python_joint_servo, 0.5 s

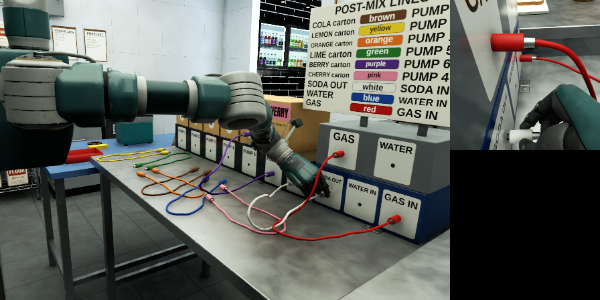R joints 89 11 -118 59 -126 85 -9, 738 -140 878, 63 -9 -77, -14 -99 0, 0, tips 9 44 121, 15 67 127, 7 45 62, -10 43 56, -22 42 51. Torso joints 656. Base. Camera 47 -753 1195, 50 84 -23, 86 -50 3
arm.servo_j([1.561, 0.192, -2.054, 1.038, -2.200, 1.485, -0.159])
arm.gripper.move(0.000)
arm.move_thumb(0.009, 0.044, 0.121)
arm.move_index(0.015, 0.067, 0.127)
arm.move_middle(0.007, 0.045, 0.062)
arm.move_ring(-0.010, 0.043, 0.056)
arm.move_little(-0.022, 0.042, 0.051)
torso.move(0.656)
base.move(0.000, 0.000, 0.000)

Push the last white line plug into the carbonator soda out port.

arm.servo_j([1.554, 0.176, -2.051, 1.001, -2.204, 1.462, -0.178])
arm.move_thumb(0.021, 0.073, 0.104)
arm.move_index(0.027, 0.013, 0.095)
arm.move_middle(0.007, 0.045, 0.063)
arm.move_ring(-0.010, 0.043, 0.055)
arm.move_little(-0.021, 0.041, 0.051)
